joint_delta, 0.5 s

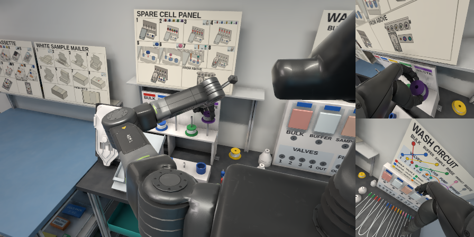R joints 110 44 -58 97 -100 111 -132, 449 -228 1345, 0 0 -100, 100 0 0, 96, tips 15 -12 123, 21 106 124, 4 106 125, -13 107 122, -28 104 102. L joints 78 48 -73 97 40 -85 100, 600 281 1073, 29 -17 -94, -67 -74 -7, 37, tips 15 -18 125, 24 -70 126, 6 -69 125, -10 -43 56, -22 -42 51. Torso joints 363. Base. Camera -209 125 1567, 80 28 -53, 32 -95 -2

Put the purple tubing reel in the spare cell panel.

L431496485488443554536485t501483497i499509498m500508497r500501500l501500500 B500500500
